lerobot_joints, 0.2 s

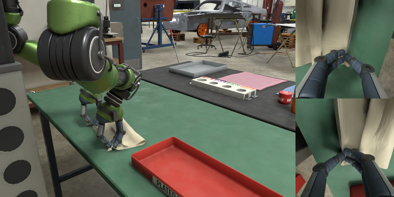R joints -33 -22 96 28 -103 44, 184 -91 17, -1 0 -100, 98 -21 -1, 0, tips 0 -8 146, 12 6 147, -12 6 147. L joints -31 -15 91 14 -114 20, 230 101 18, -1 0 -100, -98 21 1, 0, tips 0 5 147, 12 -7 148, -12 -7 147. Torso joints 811. Base. Camera -230 -706 450, 65 68 -35, 72 -70 -2
{"right_j1.pos": -32.9, "right_j2.pos": -22.3, "right_j3.pos": 96.0, "right_j4.pos": 28.5, "right_j5.pos": -103.2, "right_j6.pos": 44.4, "right_grip.pos": 0, "right_thumb_x.pos": 0.0, "right_thumb_y.pos": -8.2, "right_thumb_z.pos": 145.8, "right_index_x.pos": 11.5, "right_index_y.pos": 5.5, "right_index_z.pos": 146.7, "right_middle_x.pos": -11.5, "right_middle_y.pos": 5.6, "right_middle_z.pos": 146.6, "left_j1.pos": -31.1, "left_j2.pos": -15.2, "left_j3.pos": 90.9, "left_j4.pos": 13.6, "left_j5.pos": -114.3, "left_j6.pos": 20.0, "left_grip.pos": 0, "left_thumb_x.pos": 0.0, "left_thumb_y.pos": 5.4, "left_thumb_z.pos": 146.7, "left_index_x.pos": 11.5, "left_index_y.pos": -7.5, "left_index_z.pos": 147.6, "left_middle_x.pos": -11.5, "left_middle_y.pos": -7.3, "left_middle_z.pos": 147.3, "t1.pos": 811.0, "forward.pos": 0.0, "left.pos": 0.0, "turn_left.pos": 0.0}

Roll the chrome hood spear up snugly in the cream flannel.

{"right_j1.pos": -35.2, "right_j2.pos": -24.6, "right_j3.pos": 100.4, "right_j4.pos": 26.6, "right_j5.pos": -100.9, "right_j6.pos": 46.6, "right_grip.pos": 0, "right_thumb_x.pos": 0.0, "right_thumb_y.pos": -2.2, "right_thumb_z.pos": 145.8, "right_index_x.pos": 11.5, "right_index_y.pos": 0.8, "right_index_z.pos": 146.5, "right_middle_x.pos": -11.5, "right_middle_y.pos": 0.6, "right_middle_z.pos": 146.6, "left_j1.pos": -32.0, "left_j2.pos": -17.7, "left_j3.pos": 95.8, "left_j4.pos": 12.6, "left_j5.pos": -112.3, "left_j6.pos": 21.0, "left_grip.pos": 0, "left_thumb_x.pos": 0.0, "left_thumb_y.pos": 4.1, "left_thumb_z.pos": 146.0, "left_index_x.pos": 11.5, "left_index_y.pos": -0.5, "left_index_z.pos": 146.6, "left_middle_x.pos": -11.5, "left_middle_y.pos": -0.3, "left_middle_z.pos": 146.3, "t1.pos": 810.7, "forward.pos": 0.1, "left.pos": -0.1, "turn_left.pos": 0.0}
